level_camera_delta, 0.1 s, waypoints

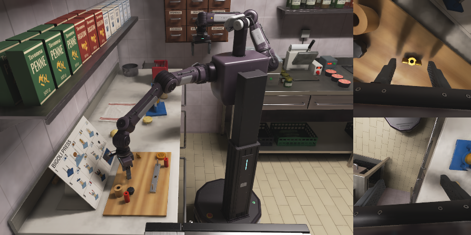R 160 543 1798, 0 100 0, -95 0 -30, 110. L -280 924 1001, 0 100 0, -49 0 87, 62. Base. Camera 973, -1 51 86, 100 2 0

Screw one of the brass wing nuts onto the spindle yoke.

R500500500500500500500 L501511499500511500500 B500500500
